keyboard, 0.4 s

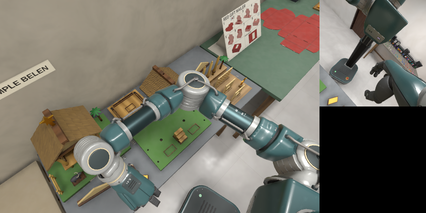R -59 569 53, 0 100 -2, 82 -1 -57, 47, tips 15 15 124, 24 77 126, 6 77 126, -10 40 66, -21 39 59. Base. Camera 897, -2 86 51, 100 2 0

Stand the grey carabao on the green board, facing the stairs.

> a21 f23 s3 e9 l1 x1
